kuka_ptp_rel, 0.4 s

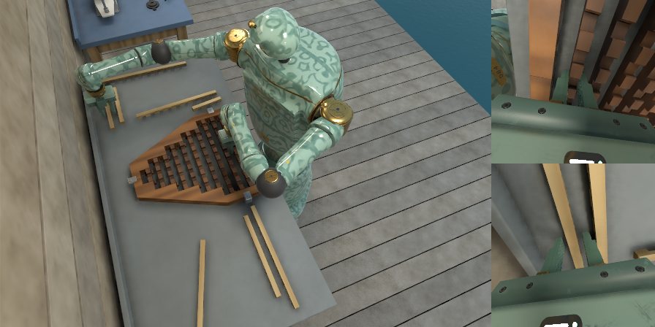R joints 86 48 -61 47 110 -117 -35, 598 -505 21, 0 0 -100, -94 34 0, 32. L joints 97 10 -92 123 121 -109 38, 315 -6 22, 0 1 -100, 94 -34 0, 16. Torso joints 257. Base. Camera 757 544 1080, -35 -38 -86, -75 66 1

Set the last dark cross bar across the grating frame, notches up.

R: PTP_REL {A1 -0.14, A2 0.32, A3 -0.02, A4 0.75, A5 0.22, A6 -0.10, A7 0.46}
R: GRIP(2.7)
L: PTP_REL {A1 -0.01, A2 -0.06, A3 0.06, A4 0.04, A5 0.02, A6 0.14, A7 0.22}
L: GRIP(30.6)
